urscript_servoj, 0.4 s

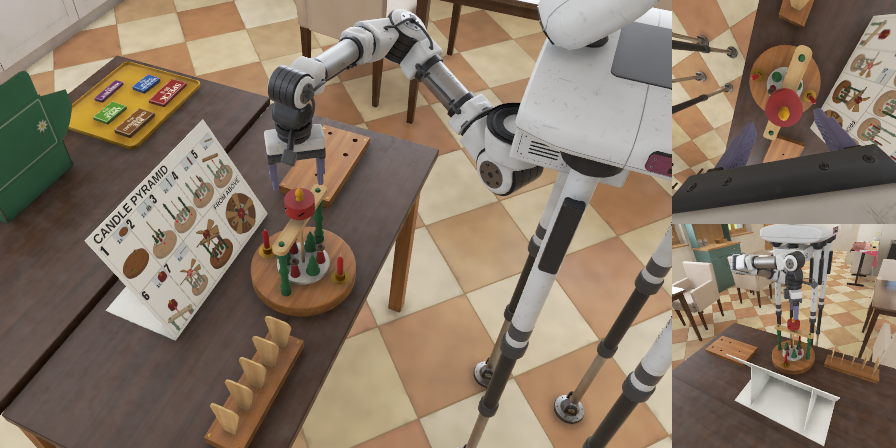R joints 30 112 -74 107 -63 98 -43, 622 210 308, -1 0 -100, 82 57 -1, 80. Torso joints 603. Base. Camera 185 992 1146, 28 -62 -73, -91 -41 0
servoj([0.5273, 1.9606, -1.2936, 1.8662, -1.1015, 1.7068, -0.7471])
rq_move(69)
set_torso([0.603])
set_base([0.000, 0.000, 0.0000])

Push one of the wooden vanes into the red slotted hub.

servoj([0.5236, 1.9636, -1.2940, 1.8659, -1.1002, 1.7072, -0.7438])
set_base([-0.004, 0.003, 0.0000])
